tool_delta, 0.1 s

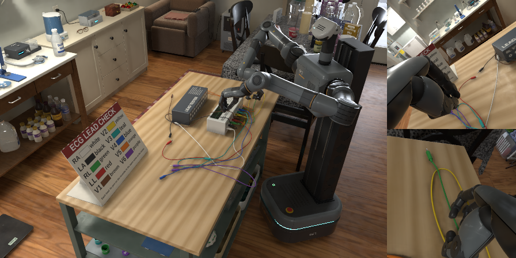R 363 1100 1911, -29 95 6, 87 24 43, 11, tips 17 27 107, 26 66 109, 6 44 74, -13 40 67. L 152 836 1380, -18 98 6, 94 19 -30, 0, tips 16 -41 122, 24 -52 125, 6 -51 125, -13 -51 121. Base. Camera 1129, 0 57 82, 100 0 0

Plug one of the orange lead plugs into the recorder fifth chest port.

R501500503500500500501t500500500i500500500m500500500r500500500 L500500500t501498500i500501500m500501500r500500500 B500500500
